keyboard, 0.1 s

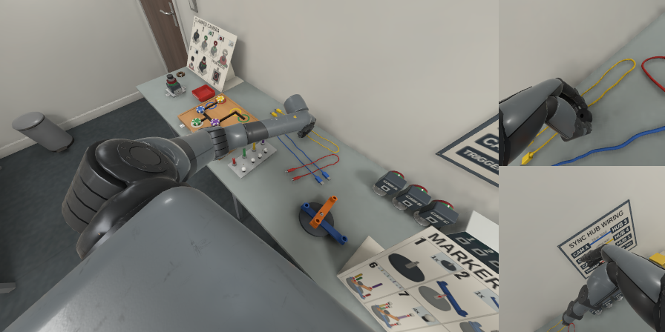R 489 136 115, -17 45 88, 98 12 13, 96, tips 17 -13 122, 29 106 123, 6 107 125, -18 107 121. L 264 599 575, 0 100 0, -78 0 -63, 23, tips 17 -25 123, 25 -65 125, 6 -65 124, -13 -41 59. Base. Head 37 57. Camera 636, 0 84 54, 100 0 0

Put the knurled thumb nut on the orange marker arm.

L> r12 s11 e1 x15
